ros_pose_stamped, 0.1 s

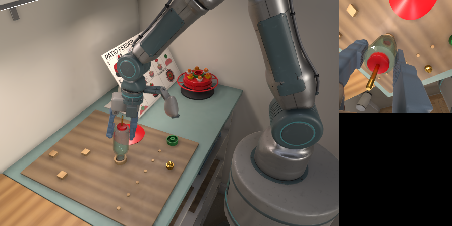R 491 160 121, 9 15 -98, -81 -57 -16, 54. Base. Camera 64 645 694, 39 -69 -61, -88 -48 -1
pose: {position: {x: 0.4911, y: 0.1602, z: 0.1212}, orientation: {x: -0.886, y: 0.455, z: -0.005, w: 0.087}}
gripper: {position: 0.0537}
base: {forward: 0.0000, left: 0.0000, turn_left: 0.000}

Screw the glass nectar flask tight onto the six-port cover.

pose: {position: {x: 0.4902, y: 0.1587, z: 0.1406}, orientation: {x: -0.886, y: 0.455, z: -0.006, w: 0.088}}
gripper: {position: 0.0440}
base: {forward: 0.0001, left: 0.0000, turn_left: 0.000}
